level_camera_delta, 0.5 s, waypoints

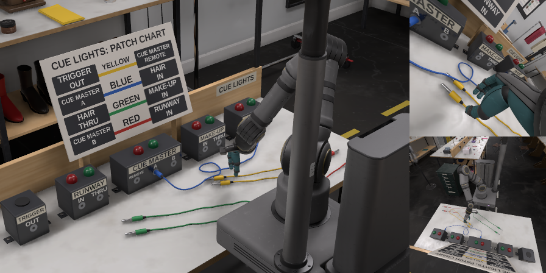R 88 1067 1598, -2 100 -4, -20 4 98, 27, tips 13 19 105, 18 59 105, 4 59 105. Base. Camera 1120, 0 51 86, 100 0 0

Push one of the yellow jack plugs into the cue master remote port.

R485526495500499501493t500507498i500497500m500498500 B500500500
